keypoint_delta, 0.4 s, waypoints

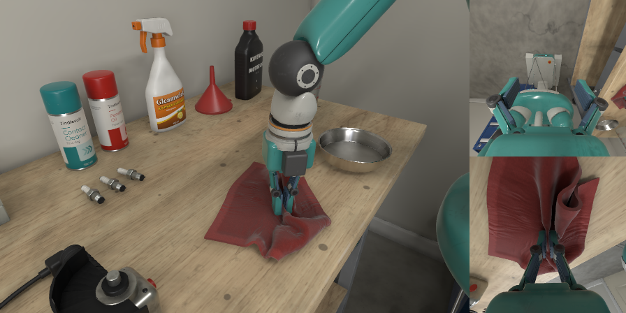R 78 352 412, -1 100 0, 99 1 12, 5. L 286 167 -40, 0 100 0, -78 0 63, 96. Camera 370, -1 53 85, 100 1 0

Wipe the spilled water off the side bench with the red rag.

R454505519507500503498500502 L499500501501500499501499499
